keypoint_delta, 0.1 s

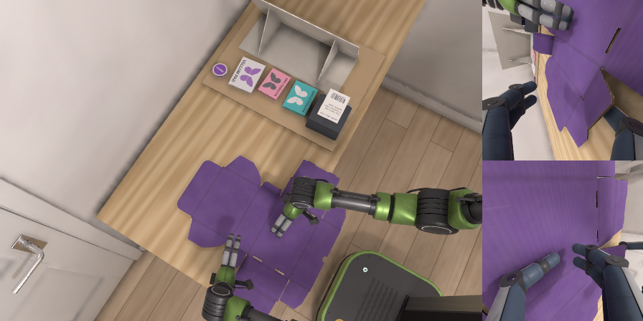R 122 1323 232, -37 80 -48, -49 -61 -63, 19, tips 0 -13 142, 12 23 147, -12 23 147. L -31 1278 162, 19 45 87, -10 89 -44, 85, tips 0 54 145, 12 -47 147, -12 -47 147. Base. Camera 2144, 0 94 33, 100 0 0

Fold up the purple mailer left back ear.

R500513497516522521481477477t500464507i500500500m500500500 L510463541504519469519542487t500497500i500500500m500500500 B500500500
